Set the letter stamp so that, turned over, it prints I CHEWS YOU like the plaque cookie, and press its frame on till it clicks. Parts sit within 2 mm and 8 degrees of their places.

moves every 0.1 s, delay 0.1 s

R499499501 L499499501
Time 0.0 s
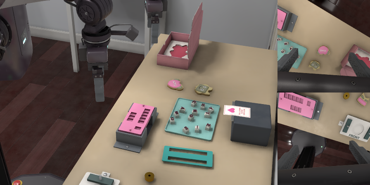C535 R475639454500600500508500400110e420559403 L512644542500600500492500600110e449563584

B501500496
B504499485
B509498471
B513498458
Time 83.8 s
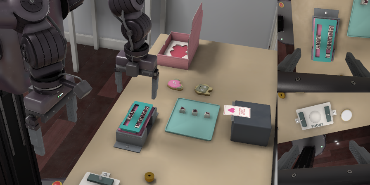C535 R456639407500600500457500410110e382559390 L499662482500600500595500468105e507573553

L500484501500500500500
hold
hold
R499499501 L499500501
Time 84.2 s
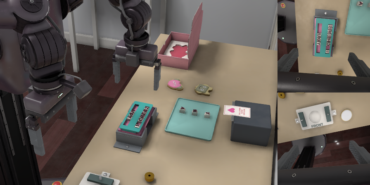C535 R456639406500600500457500410110e382559390 L499656482500600500595500468110e503567555

hold
hold
hold
hold
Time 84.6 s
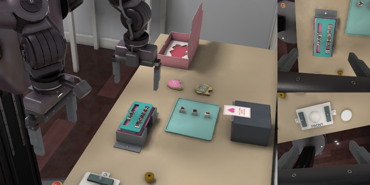C535 R456639406500600500457500410110e382559390 L499656482500600500595500468110e503567555

hold
hold
hold
hold
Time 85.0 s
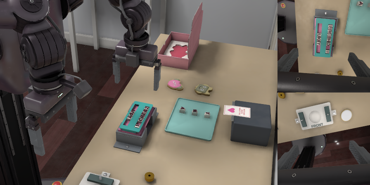C535 R456639406500600500457500410110e382559390 L499657482500600500595500468110e503567555

hold
hold
hold
hold
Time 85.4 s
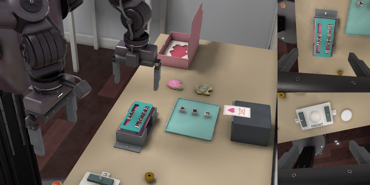C535 R456639406500600500457500410110e382559390 L499656482500600500595500468110e503567555

done
